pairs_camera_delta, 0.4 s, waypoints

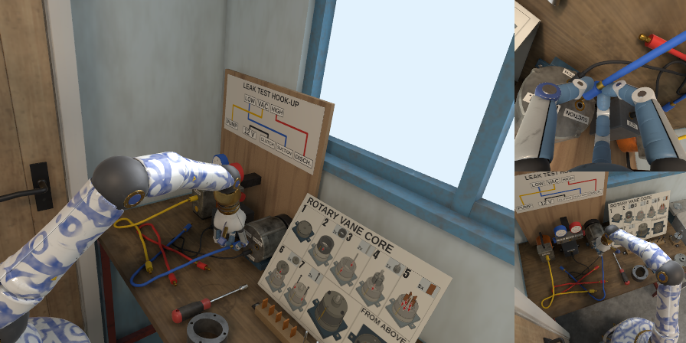R -74 215 1092, 2 78 63, -77 -38 50, 9, tips 0 -18 146, 5 8 144, -5 9 142. Base. Camera 1536, 10 -91 -41

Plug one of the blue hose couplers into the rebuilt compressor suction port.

position x=+1 y=-7 z=+8 rotation rx=+0.4 ry=+0.5 rz=-0.4 grip=-1 thumb thumb_x=+0 thumb_y=+24 thumb_z=-13 index index_x=-22 index_y=-17 index_z=-19 middle middle_x=+17 middle_y=-15 middle_z=-14 | base forward=+0 left=+0 turn_left=+0.0
